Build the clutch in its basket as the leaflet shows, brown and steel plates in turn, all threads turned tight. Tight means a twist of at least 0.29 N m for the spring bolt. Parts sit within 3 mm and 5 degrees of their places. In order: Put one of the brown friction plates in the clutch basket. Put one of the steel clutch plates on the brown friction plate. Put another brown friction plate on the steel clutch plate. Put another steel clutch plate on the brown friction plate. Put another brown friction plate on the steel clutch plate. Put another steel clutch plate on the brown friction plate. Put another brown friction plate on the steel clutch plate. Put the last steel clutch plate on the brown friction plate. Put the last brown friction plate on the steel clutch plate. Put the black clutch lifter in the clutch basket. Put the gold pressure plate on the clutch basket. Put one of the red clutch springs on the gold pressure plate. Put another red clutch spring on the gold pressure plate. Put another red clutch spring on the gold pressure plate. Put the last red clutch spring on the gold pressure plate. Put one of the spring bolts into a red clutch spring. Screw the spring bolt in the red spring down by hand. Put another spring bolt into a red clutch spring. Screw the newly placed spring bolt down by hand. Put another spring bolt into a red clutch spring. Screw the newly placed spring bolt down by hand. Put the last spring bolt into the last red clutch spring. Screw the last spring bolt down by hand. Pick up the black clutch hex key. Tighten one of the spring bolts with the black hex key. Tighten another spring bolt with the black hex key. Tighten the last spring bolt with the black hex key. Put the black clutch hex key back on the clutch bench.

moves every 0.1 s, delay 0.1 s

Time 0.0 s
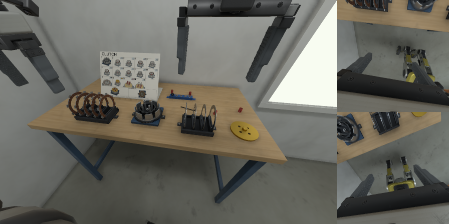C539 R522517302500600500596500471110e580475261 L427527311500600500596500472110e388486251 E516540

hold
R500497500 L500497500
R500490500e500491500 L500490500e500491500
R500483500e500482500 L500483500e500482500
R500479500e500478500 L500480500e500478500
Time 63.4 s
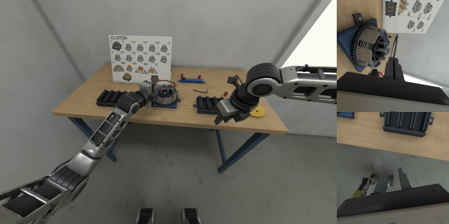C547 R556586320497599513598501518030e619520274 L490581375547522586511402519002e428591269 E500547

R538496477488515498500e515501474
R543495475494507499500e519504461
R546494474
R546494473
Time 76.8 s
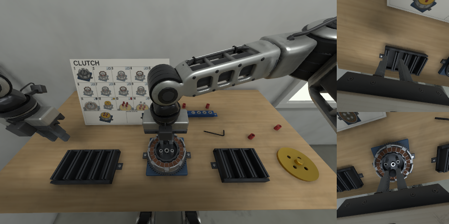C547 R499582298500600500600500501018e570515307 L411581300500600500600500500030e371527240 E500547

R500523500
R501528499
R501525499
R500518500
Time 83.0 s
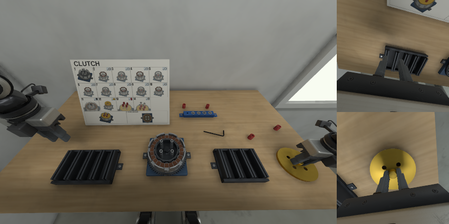C547 R625610290500600500599500487021e630531222 L411582300500600500600500500030e371527240 E500547

R500496500
R500491500
R491480502
R477467504500499500500
R461464507e501501505
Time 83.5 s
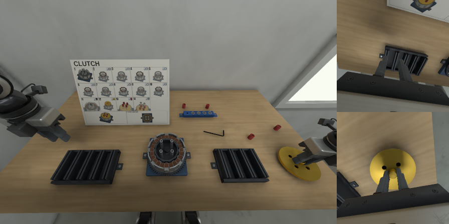C547 R624606290500600500599500487021e630531221 L411582300500600500600500500030e371527240 E500547

R447475509500498500500e503499517
R440485511500498500500e504496530
R437489511500498500500
R437489510500498500500
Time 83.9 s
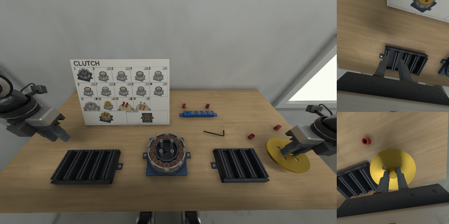C547 R600593294501600500599499489021e631529232 L411582300500600500600500500030e371527240 E500547

R437489509500498501500
R437489509500498501500e490487559
R436489508500498501500e485483563
R436488506500498501500e476483565
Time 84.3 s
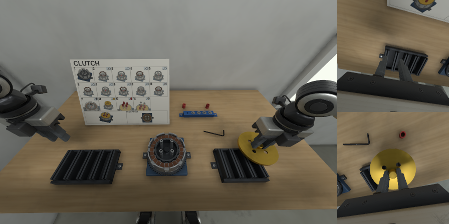C547 R573589298501600500600499493021e627523257 L411582300500600500600500500030e371527240 E500547

R436489504500498501500e469485564
R436489502e463485561
R436488501500498501500e453484558
R436488500
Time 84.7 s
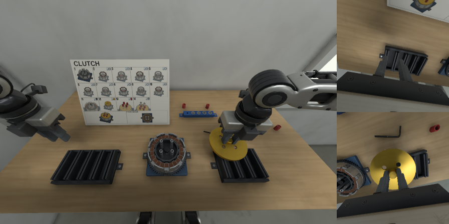C547 R546585299501600500600499495021e611517284 L411582300500600500600500500030e371527240 E500547

R436488498500498501500
R436488497500498501500
R437488497500498501500
R445493498
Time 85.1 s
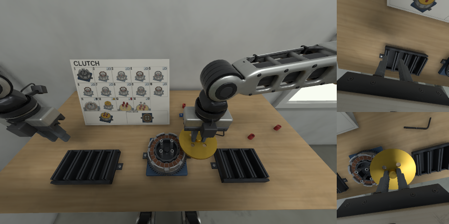C547 R522580298501600500600499498021e593513298 L411582300500600500600500500030e371527240 E500547

R457501498500499501500e456499515
R470509499500499501500e468501509
R479515500
R487514500
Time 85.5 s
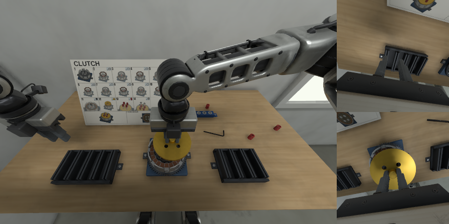C547 R502581297500600500600500500021e571513306 L411582300500600500600500500030e371527240 E500547

R494507501
hold
R501499500
hold
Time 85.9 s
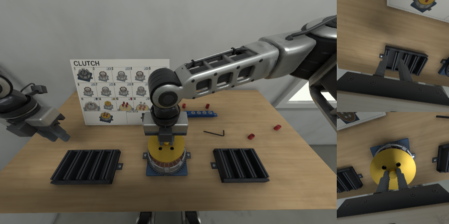C547 R499584297500600500600500500021e569515307 L411582300500600500600500500030e371527240 E500547

R500502500
R500509500500499500500
R500512500
R500510501
